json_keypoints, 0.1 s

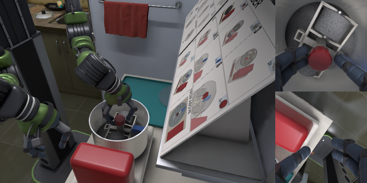R 386 -367 1082, 0 0 -100, -71 -71 0, 35, tips 0 -27 145, 12 25 146, -12 25 146. L 484 -138 1010, 0 0 -100, 84 54 0, 44, tips 0 31 145, 12 -30 146, -12 -30 147. Base. Camera 729 -591 1556, -28 72 -63, 93 36 0
{"right": {"points": [385.7, -366.7, 1201.8, 405.4, -347.4, 1081.8, 366.6, -386.4, 1081.8], "thumb": [0.0, -26.8, 145.0], "index": [11.5, 25.3, 146.3], "middle": [-11.5, 25.3, 146.4]}, "left": {"points": [484.2, -138.2, 1130.0, 511.2, -120.8, 1010.1, 457.4, -155.0, 1009.9], "thumb": [0.0, 31.0, 145.0], "index": [11.5, -29.8, 146.4], "middle": [-11.5, -29.9, 146.6]}, "base": [0.0, 0.0, 0.000]}

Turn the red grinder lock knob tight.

{"right": {"points": [385.7, -367.2, 1201.6, 405.4, -347.9, 1081.7, 366.5, -386.9, 1081.6], "thumb": [0.0, -26.0, 145.0], "index": [11.5, 25.0, 146.2], "middle": [-11.5, 25.2, 146.3]}, "left": {"points": [484.1, -139.4, 1130.4, 501.2, -117.2, 1010.4, 466.9, -160.9, 1010.3], "thumb": [0.0, 27.0, 145.0], "index": [11.5, -24.8, 146.4], "middle": [-11.5, -24.8, 146.5]}, "base": [0.0, -0.1, 0.000]}
